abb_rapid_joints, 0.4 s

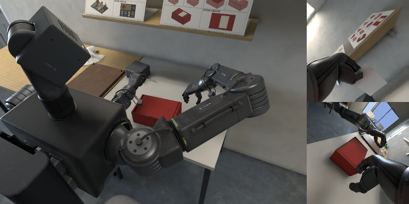R joints 103 41 -127 81 -33 51 93, 542 -175 134, 5 0 -100, -10 99 0, 36, tips 12 15 104, 17 63 105, 3 63 105, -11 64 102, -23 66 91. L joints 4 5 -22 110 -56 -28 56, 578 98 171, 87 1 -49, -49 0 -87, 0, tips 13 -36 103, 18 -45 105, 3 -45 105, -10 -45 101, -23 -42 92. Torso joints 716. Base. Camera -147 -388 817, 62 38 -69, 46 -88 -8
T_ROB_R: MoveAbsJ [102.8,40.7,-127.0,81.0,-33.2,50.5,93.3], vmax, fine, tool0;
T_ROB_R: g_MoveTo 35.5;
T_ROB_R: Set_thumb [12.2,15.1,104.4];
T_ROB_R: Set_index [17.3,63.2,105.0];
T_ROB_R: Set_middle [3.4,63.3,105.1];
T_ROB_R: Set_ring [-10.7,64.1,102.5];
T_ROB_R: Set_little [-23.1,65.7,91.4];
T_ROB_L: MoveAbsJ [4.0,4.5,-22.4,110.3,-56.4,-28.1,56.0], vmax, fine, tool0;
T_ROB_L: g_MoveTo 0.0;
T_ROB_L: Set_thumb [13.1,-35.9,103.3];
T_ROB_L: Set_index [18.1,-44.9,105.0];
T_ROB_L: Set_middle [3.2,-45.1,104.6];
T_ROB_L: Set_ring [-9.8,-44.7,101.4];
T_ROB_L: Set_little [-22.7,-42.1,92.0];
Set_torso [716.2];
Set_base [0.0,0.0,0.0];

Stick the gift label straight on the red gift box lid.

T_ROB_R: g_MoveTo 35.7;
T_ROB_R: Set_thumb [12.1,15.5,104.4];
T_ROB_R: Set_ring [-10.3,63.4,102.5];
T_ROB_L: MoveAbsJ [2.6,1.9,-43.7,111.3,-78.3,-49.5,68.4], vmax, fine, tool0;
T_ROB_L: Set_thumb [14.1,-42.2,101.2];
T_ROB_L: Set_index [17.4,-39.2,102.8];
T_ROB_L: Set_middle [3.4,-41.7,102.8];
T_ROB_L: Set_ring [-9.8,-44.5,101.3];
T_ROB_L: Set_little [-22.8,-42.0,92.0];
